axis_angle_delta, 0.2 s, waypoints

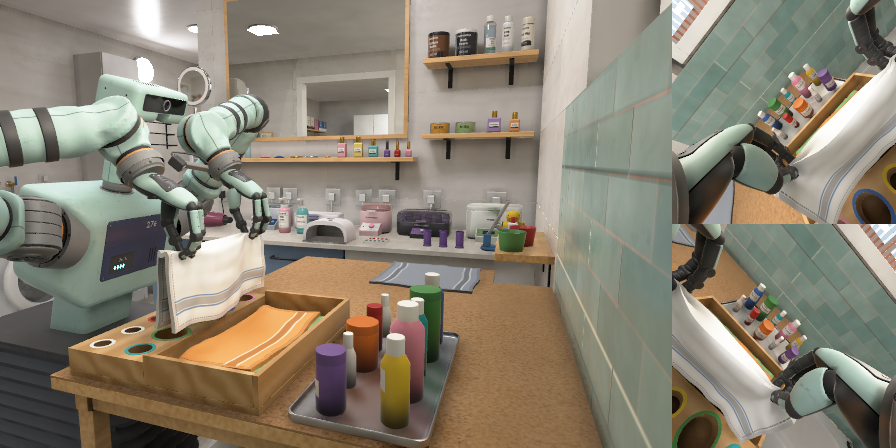R 461 -263 180, 0 1 -100, 100 -3 0, 0, tips 14 36 102, 19 49 105, 3 48 104. L 467 -87 182, 0 1 -100, -100 3 0, 1, tips 15 -35 103, 19 -50 105, 3 -48 104. Base. Camera 886 -804 307, -33 93 -14, 94 33 0

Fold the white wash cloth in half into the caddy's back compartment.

right position: -0.1 -0.2 0.0; rotation: -0.84 0.29 0.47 0.1; thumb: 0.3 2.6 -1.5; index: -0.3 -2.1 -1.0; middle: 0.1 -0.9 -0.4
left position: 0.0 -0.2 -0.1; rotation: -0.77 -0.49 -0.40 0.2; gripper: 0.0; thumb: 0.2 -2.7 -1.5; index: -0.3 2.1 -1.0; middle: 0.1 0.9 -0.5
base: 0.0 0.0 0.0
